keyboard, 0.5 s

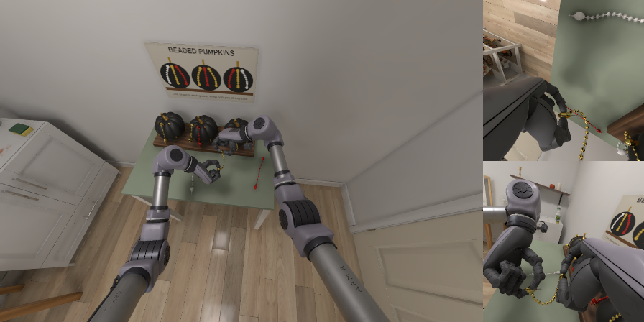R -87 583 381, -37 90 -23, -85 -22 48, 2, tips 15 33 108, 22 55 109, 5 45 63, -12 43 56, -28 40 50. L -92 637 329, 76 38 52, -10 -73 68, 1, tips 14 -34 108, 22 -55 109, 5 -45 63, -12 -43 55, -28 -40 51. Base. Head 0 60. Camera 1592, 0 87 50, 100 0 0

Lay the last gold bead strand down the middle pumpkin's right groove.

R> x2 L> x1 B 31 -30 4.1
